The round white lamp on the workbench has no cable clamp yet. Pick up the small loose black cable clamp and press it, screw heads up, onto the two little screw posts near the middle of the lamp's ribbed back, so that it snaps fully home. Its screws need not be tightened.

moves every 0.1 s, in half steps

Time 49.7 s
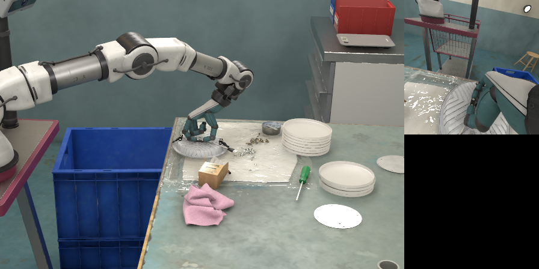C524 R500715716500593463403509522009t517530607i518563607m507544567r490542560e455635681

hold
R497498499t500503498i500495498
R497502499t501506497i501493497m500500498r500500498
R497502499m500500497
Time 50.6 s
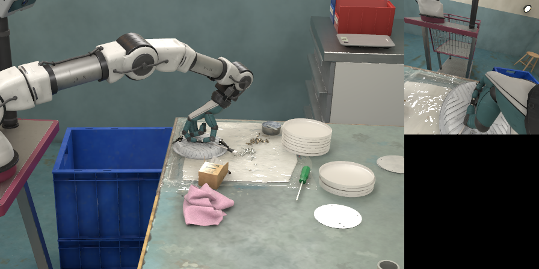C524 R500715716500593463403509522010t517529606i518564607m507544567r490542560e455635681

R497500499t500498500
hold
Ri499501501
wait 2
R499494498
R499486498
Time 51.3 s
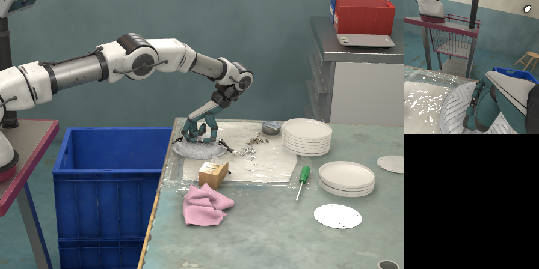C524 R500715716500593463403509522013t518527606i517565607m507544567r490542560e455635680

R497474499502500499500
R498460501504500500500t499496500i499504500m500500503r500499503
R498444501511500498500m500500505r500499504
R497434499516500500500t499495500i499506500m500500505r500499504
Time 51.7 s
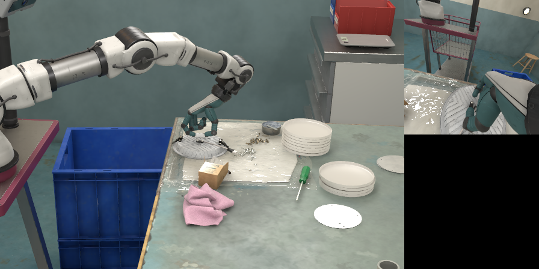C524 R500709717501594466403509522017t517524606i517569608m507544570r490541563e455629679

R497426499519498501500t499495500i499506500m500500504r500499503
R498430497519498501500i499506500
R497444499516500500500t499494501i499506500
R499462498512500500500t500495501
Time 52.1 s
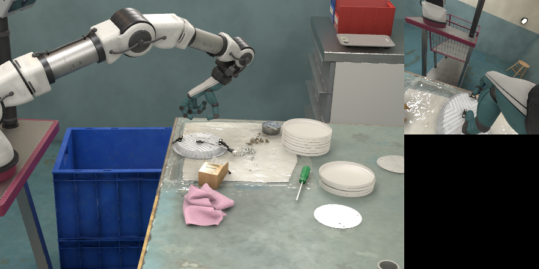C524 R500696717501598478403506523026t516519607i516576608m507544574r490540565e454616672

R498480501
R497490499
hold
hold
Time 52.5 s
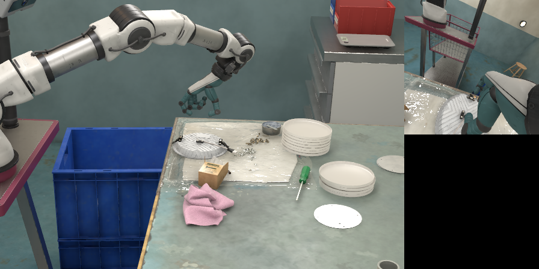C524 R500693717501598481403505522031t516515607i516578608m507544574r490540565e454614671

hold
hold
hold
hold
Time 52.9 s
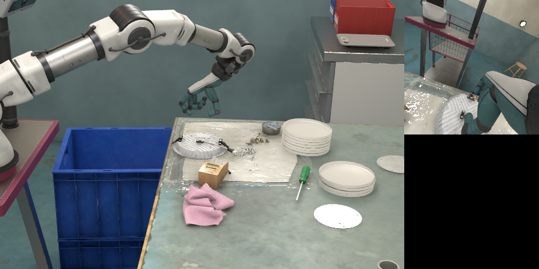C524 R500693717501598481403505522031t516515607i516578608m507544574r490540565e454614671

hold
hold
hold
hold
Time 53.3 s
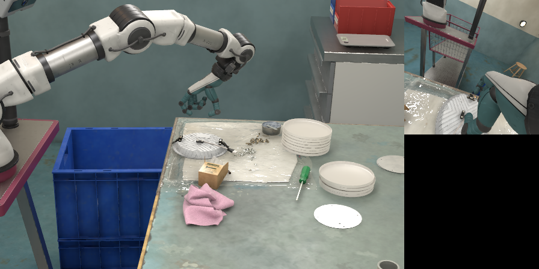C524 R500693717501598481403505522031t516515607i516578608m507544574r490540565e454614671

done
